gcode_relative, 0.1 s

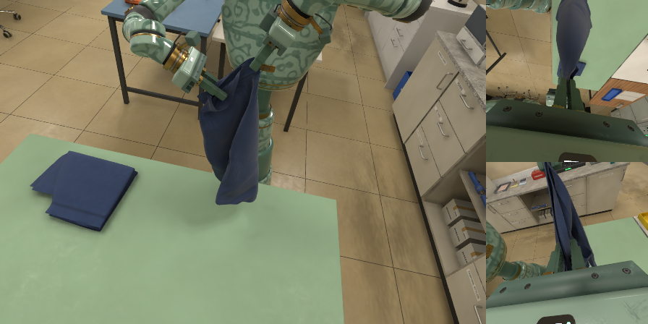R 483 -103 1308, -4 86 -50, 100 4 -1, 14. L 487 -31 1407, -3 -41 -91, 100 -8 0, 4. Base. Camera 1115 -17 1756, -68 0 -74, -15 98 14

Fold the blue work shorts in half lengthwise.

T1 G91 G1 X-0.5 Y-1.4 Z-1.5 A0.4 B-0.1 C-0.1 S14.1
T2 G91 G1 X0.0 Y0.0 Z0.0 A0.0 B0.0 C0.0 S0.0
